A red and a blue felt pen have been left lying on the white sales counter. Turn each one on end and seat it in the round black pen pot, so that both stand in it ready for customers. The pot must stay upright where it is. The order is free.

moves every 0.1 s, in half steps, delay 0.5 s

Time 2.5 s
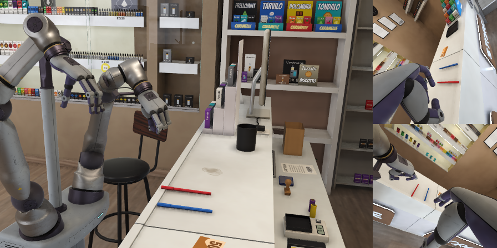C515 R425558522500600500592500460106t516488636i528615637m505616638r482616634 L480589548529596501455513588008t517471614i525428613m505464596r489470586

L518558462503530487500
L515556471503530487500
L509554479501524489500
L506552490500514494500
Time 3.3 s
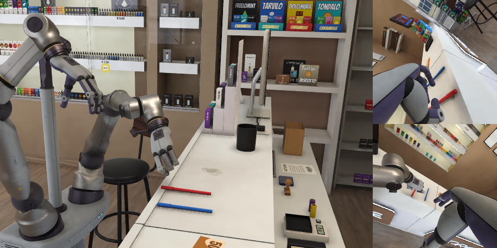C515 R425558522500600500592500461106t516488636i528615637m506616638r482616634 L491614525545589489503511599011t517472613i525426614m506464599r489469588

L492514500t500495500i500505500
L486528502
L488528501i500505500
L496524499t500498500i500505500
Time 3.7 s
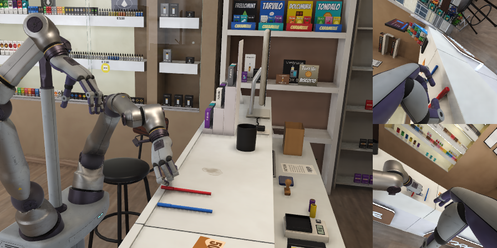C515 R425558522500600500592500461106t516488636i528615637m505616638r482616634 L491620524546588487508510599011t517472613i525426614m505464599r489469588

L500514500t500498500i500505500
L500510500t500498500i500505500
Lt500497500i499505500
Li499505500
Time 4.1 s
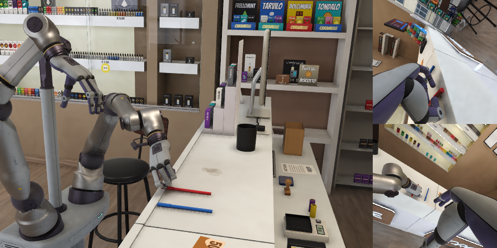C515 R425558522500600500592500461106t516488636i528615637m506616638r482616634 L489624524546588487508510599005t517468613i525430614m506464599r489469588

Lt500496500i499505500
Lt500496500i499505500
Lt500496500i499506499
Lt501500499i500502498m500500499r500500499
